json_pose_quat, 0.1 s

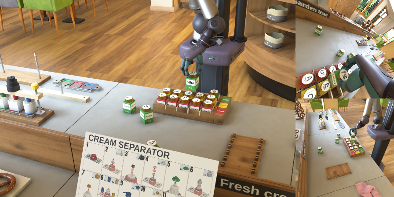R 388 90 195, 1 -1 -100, 74 -68 1, 30, tips 15 22 124, 24 67 126, 7 67 125, -10 43 56, -22 42 51. Base. Camera 1737 701 881, -74 -47 -48, -51 86 -5
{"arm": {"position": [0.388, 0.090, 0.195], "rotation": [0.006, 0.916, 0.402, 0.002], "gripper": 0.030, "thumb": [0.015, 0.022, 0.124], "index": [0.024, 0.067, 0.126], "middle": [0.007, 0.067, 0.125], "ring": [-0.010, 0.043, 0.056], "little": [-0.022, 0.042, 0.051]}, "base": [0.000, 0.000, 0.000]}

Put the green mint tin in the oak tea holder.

{"arm": {"position": [0.332, 0.110, 0.180], "rotation": [0.004, 0.903, 0.430, -0.002], "gripper": 0.016, "thumb": [0.016, 0.038, 0.120], "index": [0.022, 0.059, 0.124], "middle": [0.006, 0.060, 0.122], "ring": [-0.010, 0.044, 0.055], "little": [-0.021, 0.042, 0.051]}}
